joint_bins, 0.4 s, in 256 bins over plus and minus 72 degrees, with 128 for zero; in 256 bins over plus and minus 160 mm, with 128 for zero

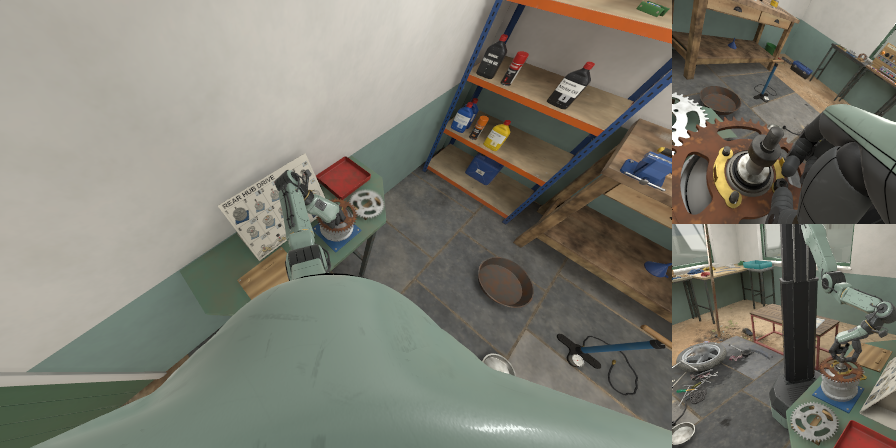R joints -13 33 55 -37 -110 128, 636 -16 143, 8 -14 -99, -49 -87 8, 5, tips 22 38 129, 24 74 131, 8 52 86, -13 49 76. Torso joints 807. Base. Head -3 58. Camera 99 -4 973, 53 -3 -85, -5 -100 0

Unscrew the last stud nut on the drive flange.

131 142 101 140 126 155 11 128 129 128 128 128 128 128 128 130 128 128 129 128 128 128 128 128 128
